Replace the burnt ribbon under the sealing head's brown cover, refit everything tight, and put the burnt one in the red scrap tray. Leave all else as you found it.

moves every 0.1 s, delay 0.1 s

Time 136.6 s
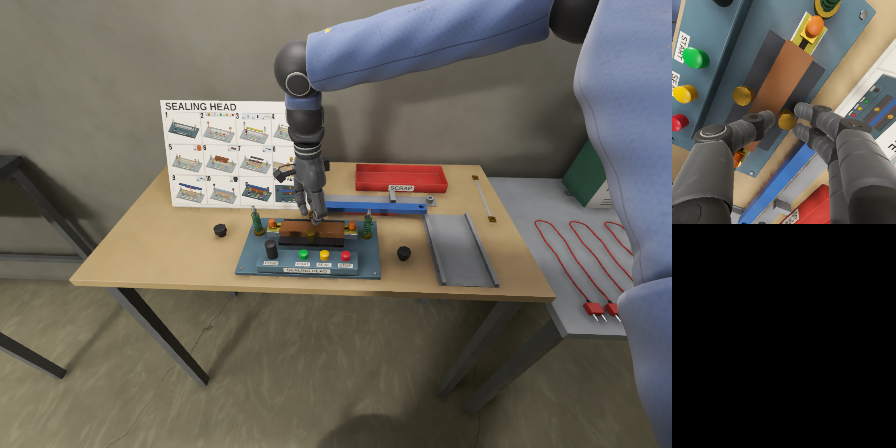C544 R487629393500600500460500592024t500476677i515523678m485523678e586511365 E496543

hold
hold
R499498499500500500500
Rt500505500i500496500m500496500
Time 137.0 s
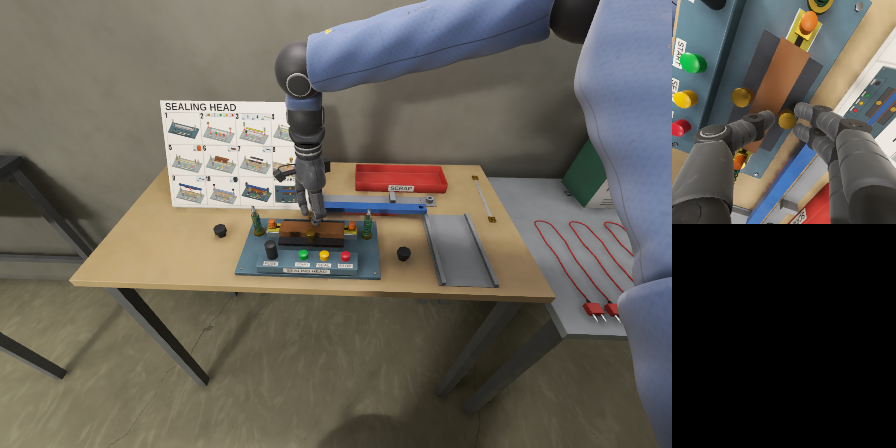C544 R487629393500600500463500593024t500476677i515523678m485523678e586510365 E496543

R499499499500499500500t500506500i500495500
R499499499500498500500t500506500i500495500m500495500
R499499499500496500500t500506500i500495500m500501500e499498499
R500499499500492500500t500501500i500495500m500501500
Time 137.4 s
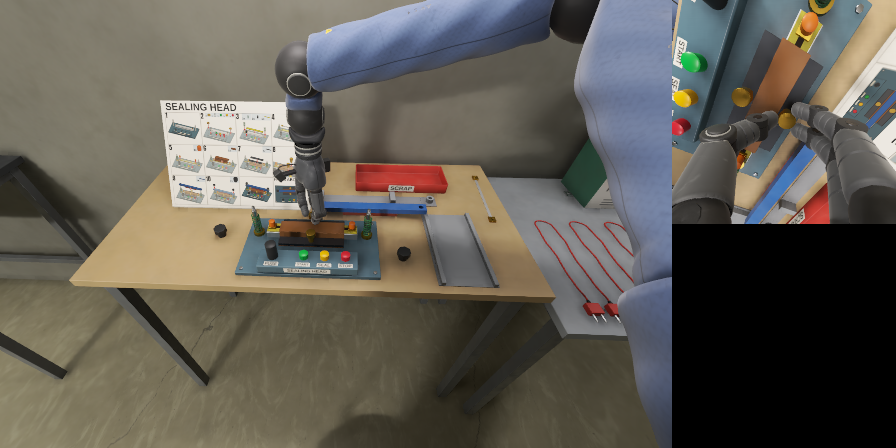C544 R487629393500600500462500592016t500481677i515518678m485520678e586510365 E496543

R500499499500484500500t500504498i500498499m500497499
R500499499500475500500t500507497i500496498m500493498
R500499499500463500500t500510496i500494497m500491497e496491498
R500499500500454500500t500510496
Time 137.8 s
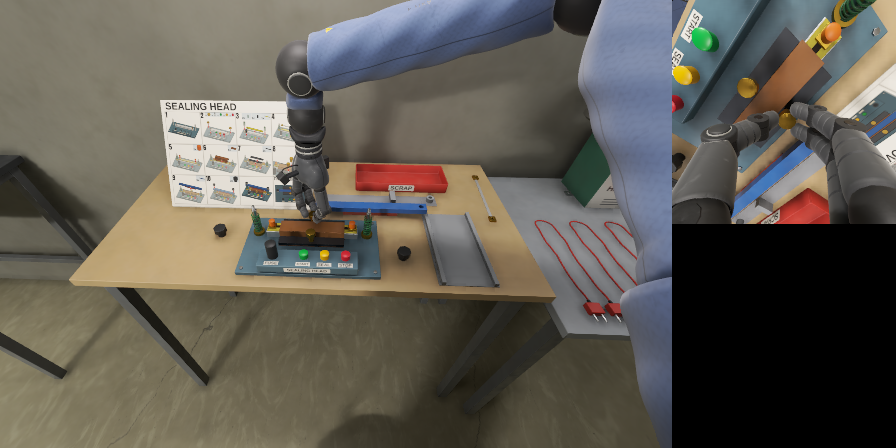C544 R487629393500600500437500578014t500483677i515517678m485520678e585508364 E496543

R500499500501450500500t500511495i500493497m500491497e494486496
R499499501501450500500t500512495m500490497
R499498501500449500500e492486495
R498498501500449500500
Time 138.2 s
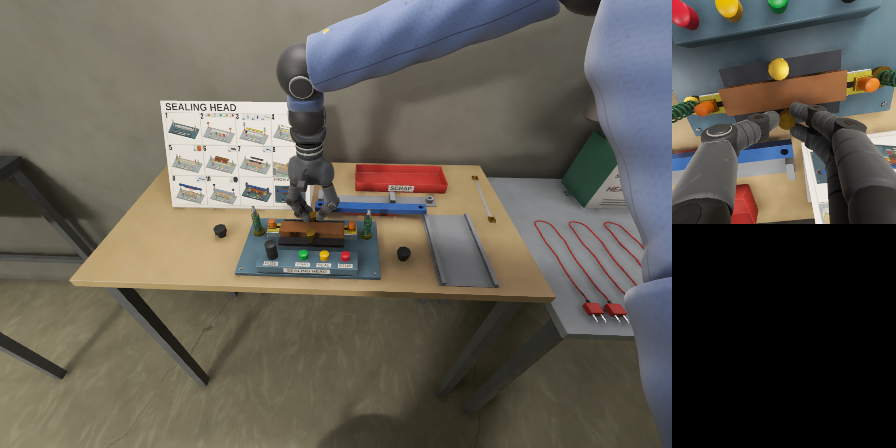C544 R487629394500600500402500517012t500483676i515516677m485519678e583502363 E496543

R498499501500449500500m500491497e491486495
R497499500500449500500
R496499500500449500500e490486495
R496499500500449501500e490486495
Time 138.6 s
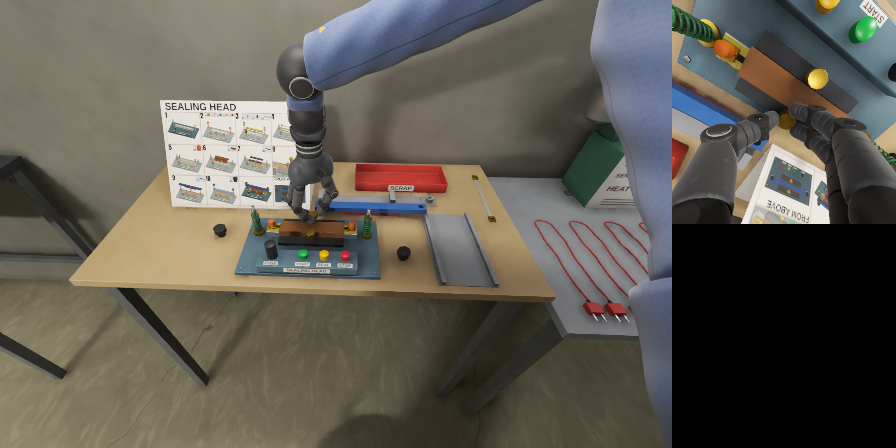C544 R487629394500600500416500446012t500482677i515515677m485518677e579495360 E496543

R496499499500449501500e489485494
R496499499500449500500
R495499498500449500500
R495499498500448500500e487486494
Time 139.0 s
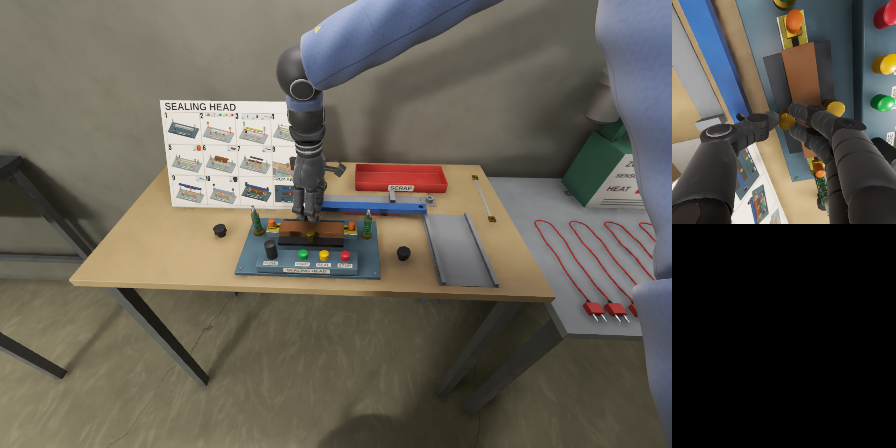C544 R487629395500600500474500403012t500482677i515515677m485518677e574488357 E496543

R495499497500447501500e485484493
R495499496500447501500e485484492
R496499496500447500500e484486492
R496499495500446500500e483487492
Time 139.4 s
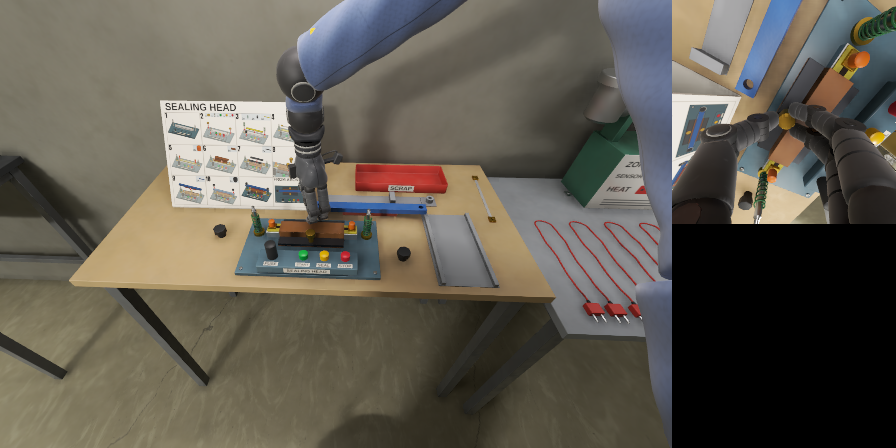C544 R486629395500600500548500412012t500482677i515515677m485518677e569481353 E496543

R496499494500446500500e483486492
R497499494500446501500e483486491
R498500494499447500500e483487491
R498500493499446500500e481488491
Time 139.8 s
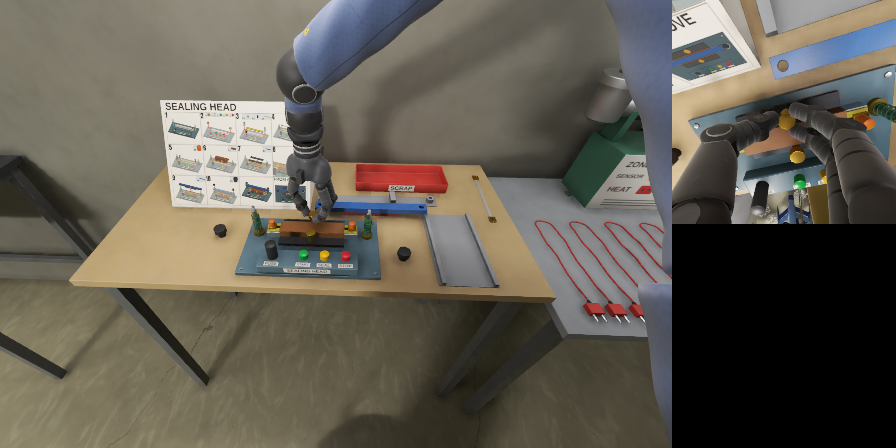C544 R486629395500600500596500472012t500483676i515516677m485518677e562474349 E496543

R499500493500446500500e481488491
R499500493500447500500e481488490
R500500494499448500500e481489490
R501500494499449500500
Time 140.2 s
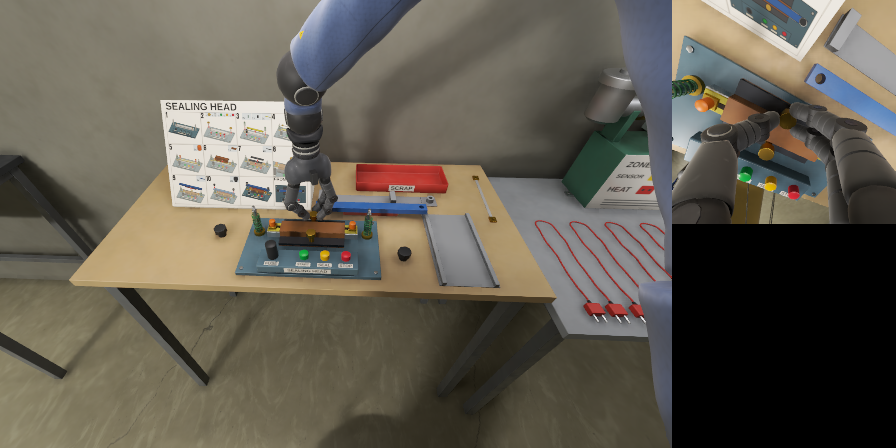C544 R486629394500600501588499547012t500484676i515517677m485519678e554467344 E496543

R502500495499453500500e493497498
R502500496500460500500e511508508
R502500497500468500500e523516515
R501500497499478500500e523518515
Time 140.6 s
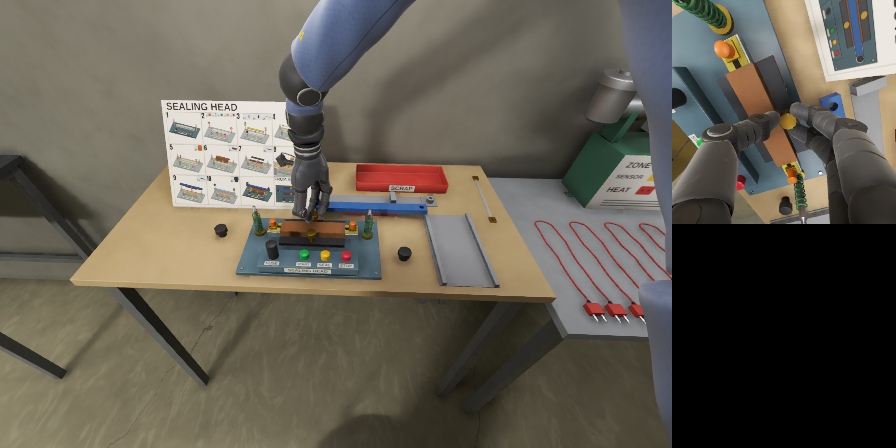C544 R486629393500600501543499590012t500484676i515517677m485520678e551465342 E496543

R501500497499487500500e517516513
R500499497500494500500e513513510
R500497497e511511508
R500496498e510510507
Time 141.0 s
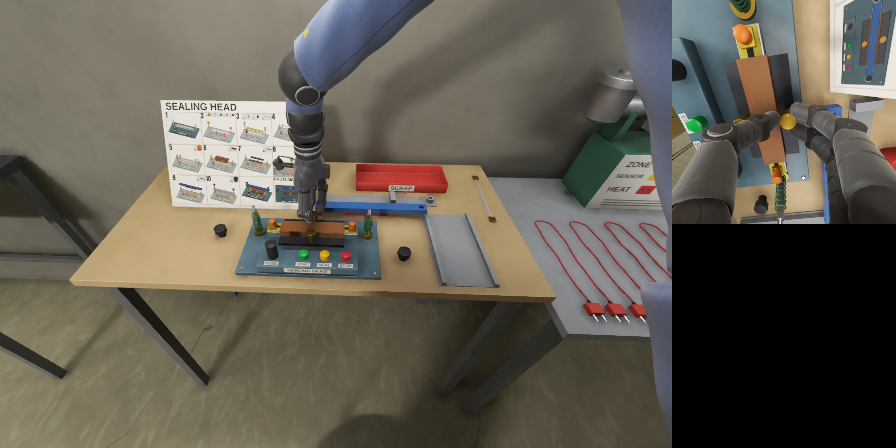C544 R486629393500600501526499597012t500484676i515517677m485520678e559470346 E496543

R500494498e509508506
R500492498e506504503
R500491498
R500492498
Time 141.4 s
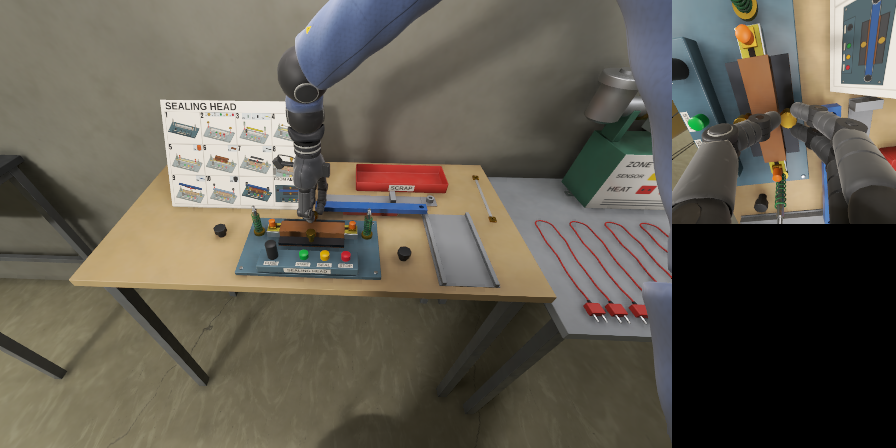C544 R486628393500600500526500597012t500485676i515518678m485520678e562472348 E496543

Rt500507497i500492498
Rt500501500i500494498m500495499
Rm500495498
hold
R499501497t500495501i500499499m500500499
Rt500487503i500506501m500505501
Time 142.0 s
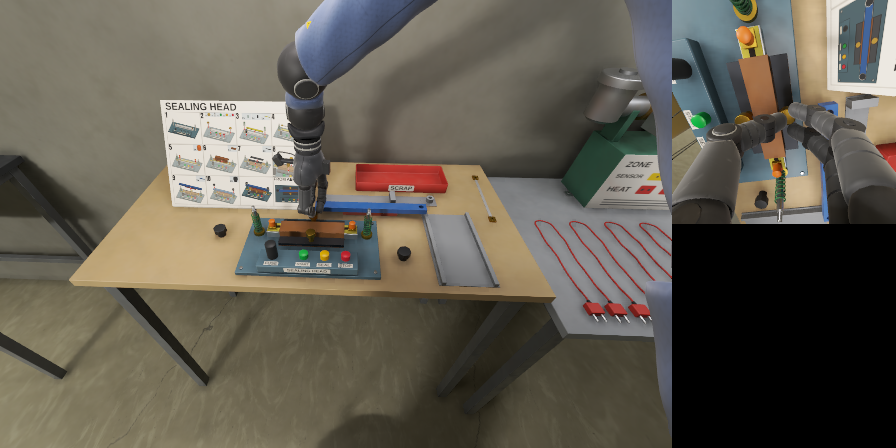C544 R486626393500600501526499597000t500493673i515515677m485515677e563471347 E496543

R499501497t500483503i500509501m500508501
Ri500509501m500508501
Rt500493501i500505501m500505501
R500500500i500502500
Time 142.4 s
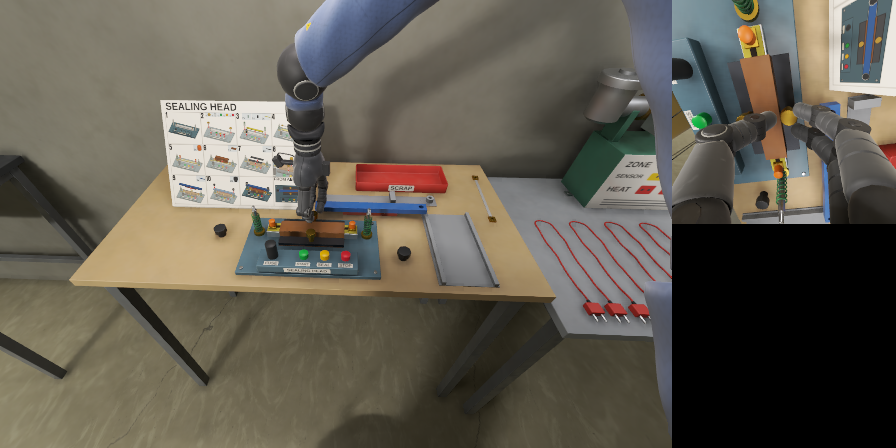C544 R486627393500600500526500597023t500477676i515522678m485522678e563471348 E496543

R499501499
R499502499
R499504499
R499504499
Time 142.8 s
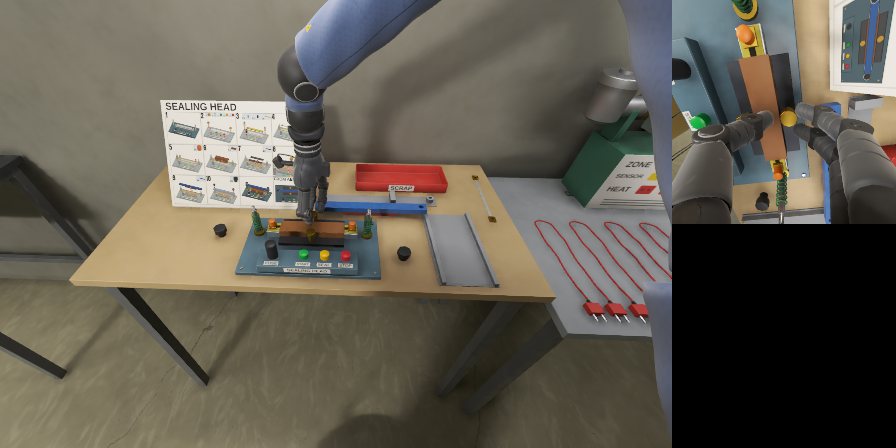C544 R486628393500600500526500596027t500475676i515524678m485524678e562472348 E496543

R499502499
hold
hold
R499499499500502500500t500501500i500499500m500499500e503506505
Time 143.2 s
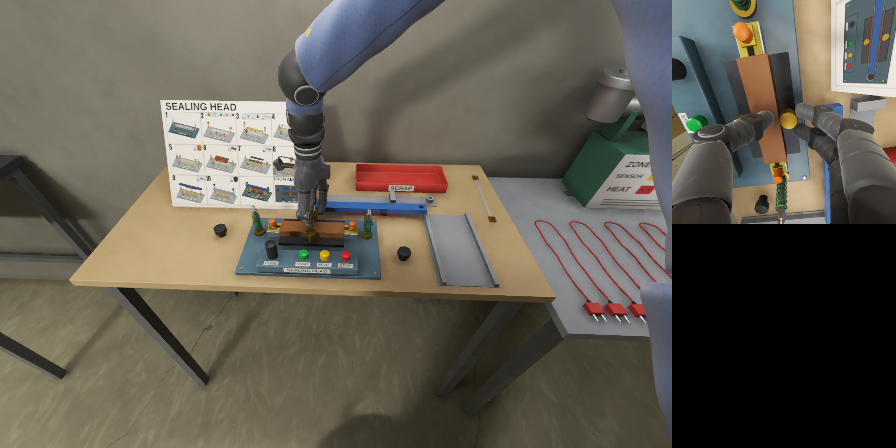C544 R486629393500600500526500596027t500475676i515524678m485524678e562473349 E496543

R499499499500505500500t500505499i500497499m500496499e508512508
R499499499500512500500t500500501i500499500m500499500e514518512
R499499499500521500500t500504499i500497499m500496499
R498498500500535500500t500498500i500500501m500500501
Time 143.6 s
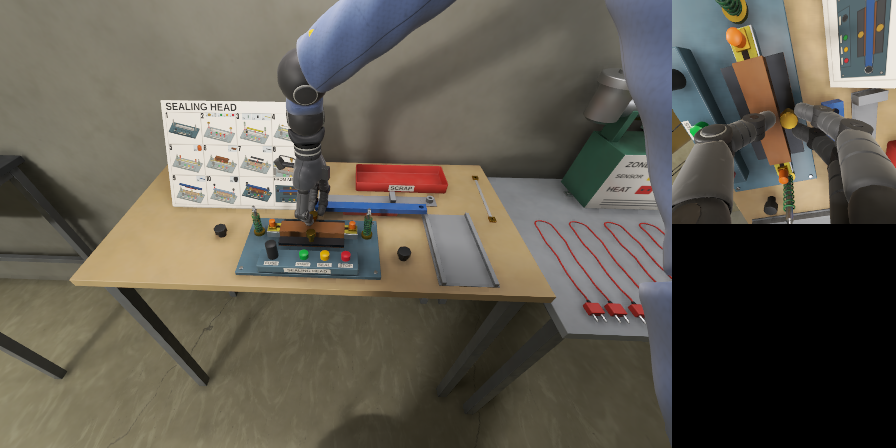C544 R486629393500600500538500592023t500477677i515523678m485522678e566477351 E496543

R497499500500546499500t500499500
R497499500500550499500
R498499500500551500500
R499499500500552500500m500500499e512519509
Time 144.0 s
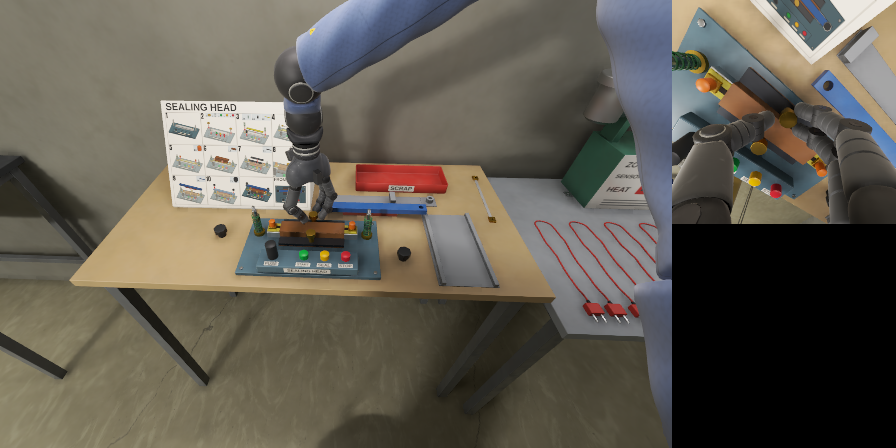C544 R486629393500600500587500550024t500476676i515523679m485523679e571483355 E496543

R499499500500552500500
R498499500500552500500
R499499501500552500500e509519509
R500499501500552499500
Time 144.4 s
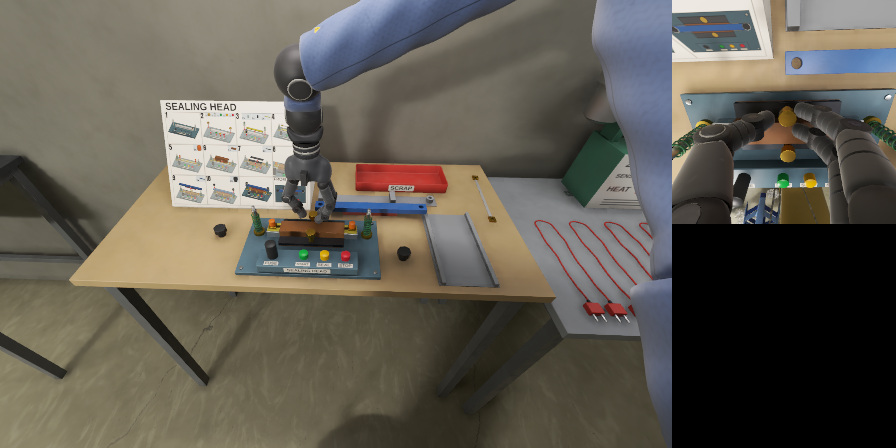C544 R486629394500600500597500476024t500476676i515523679m485522678e576491358 E496543

R499498500500551499500
R499499500500552500500e508519507
R501499500500551500500
R501499499500544500500
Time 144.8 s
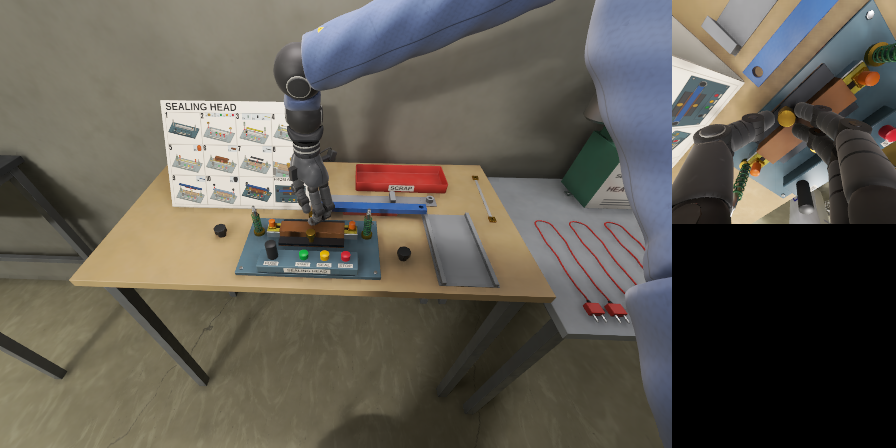C544 R486629394500600500554500416024t500476676i515523679m485522678e580498361 E496543

R500499499500534500500
R499499499500523499500
R499499499500515499500
R499499499500508500500
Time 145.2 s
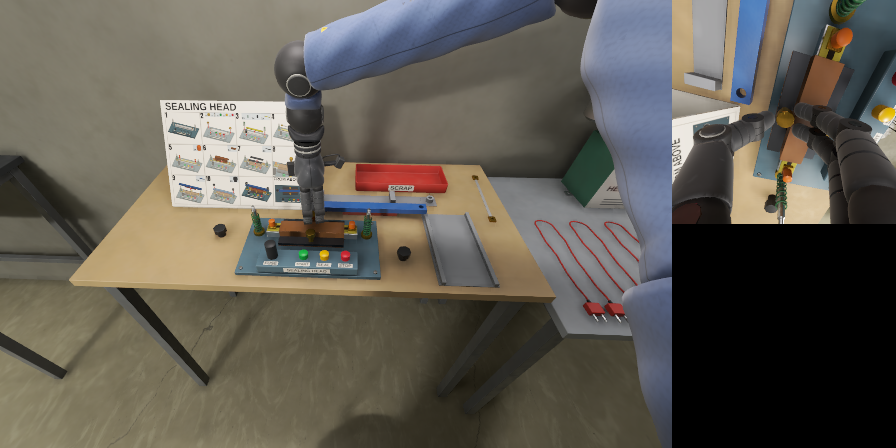C544 R486629394500600500513500401024t500476676i515523679m485522678e582503363 E496543

hold
hold
hold
R499499499500499500500t500504500i500495499m500497500e497498500
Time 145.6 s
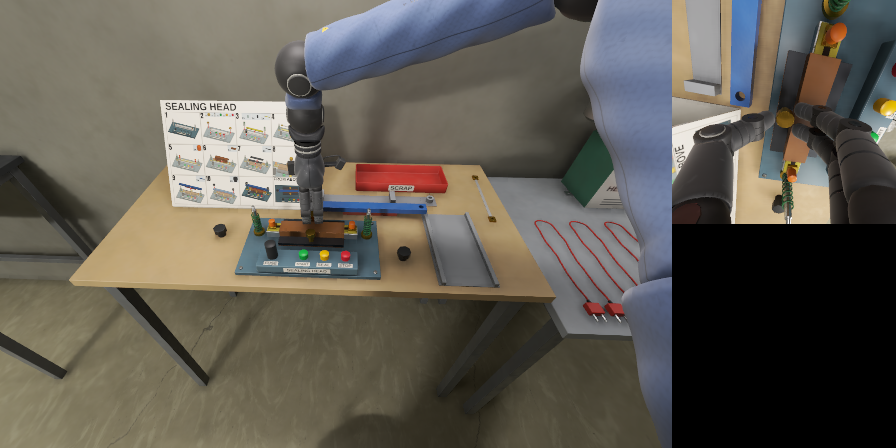C544 R486629395500600500508500400024t500476676i515523679m485522678e583504363 E496543

R499499499500497500500t500505500i500494499m500496500e497498500
R499498499500495500500m500496500
R499498499500492500500t500499500i500495500m500496500
R498498499500484500500t500499500i500501500m500496500
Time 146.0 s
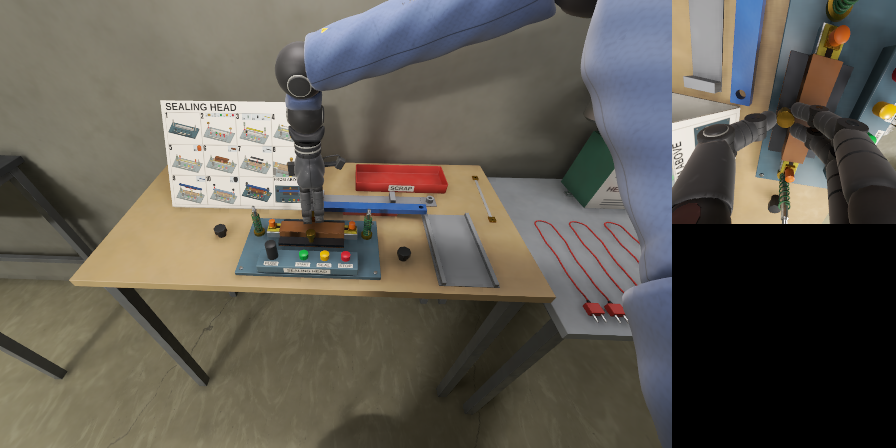C544 R486629395500600500513500401017t500479677i515519678m485519678e582503363 E496543

R498499498501475500500m500496500
R498499498501464500500m500496501
R498499498500455500500m500496500e491486495
R498499498500450500500t500505498i500496499m500498499
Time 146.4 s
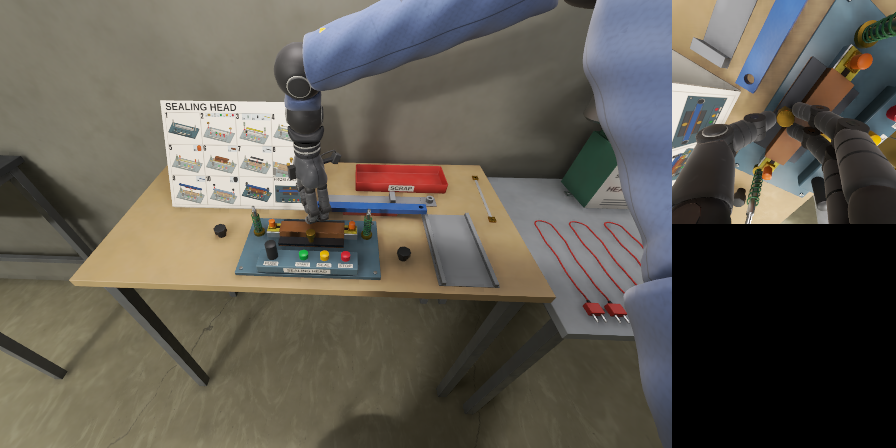C544 R486629394500600500553500415017t500478677i515520678m485514678e581500362 E496543

R498498498500449500500t500509497i500493498m500496498
R499499498500450500500t500512496i500489497m500494497
R499499499500449500500e490484494
R499499498500449500500i500488496m500494497
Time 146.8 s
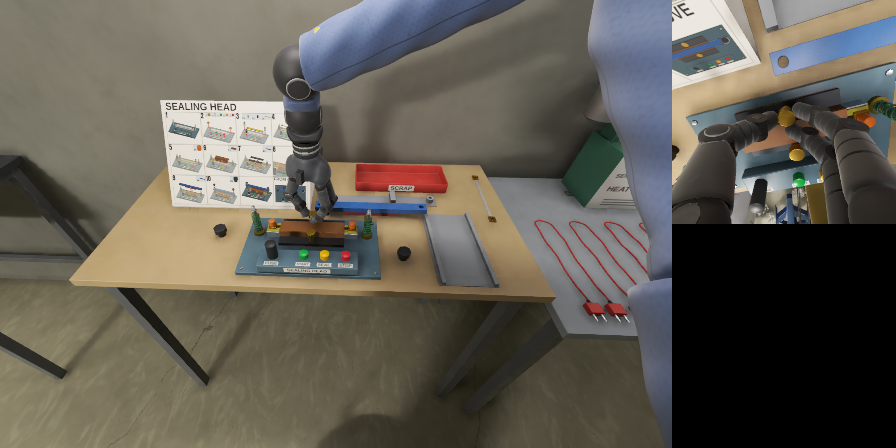C544 R485629394500600500596500472012t500482676i515520678m485512677e577493360 E496543

R499499497501449501500
R499499498500450501500e491486493
R500499498500449500500
R499499498500449500500
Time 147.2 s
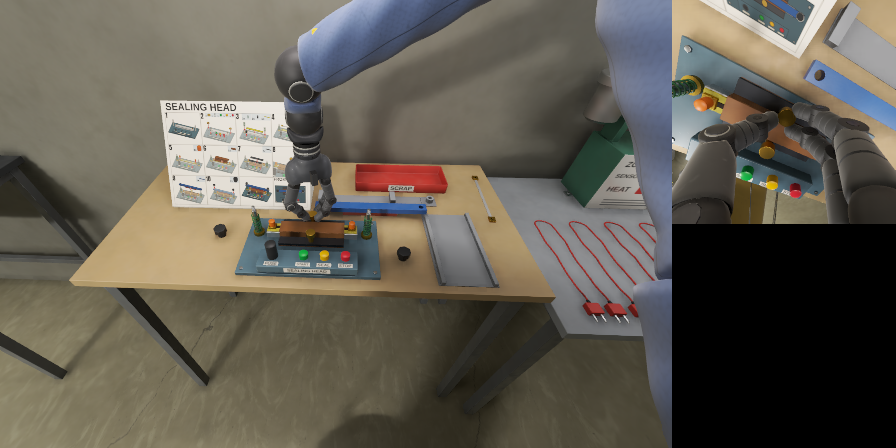C544 R486629394500600500590500544011t500482676i515520678m485511676e572486356 E496543

R499499498500451501500
R499499498500457501500e490488493
R499499498500465500500
R499499498500476500500
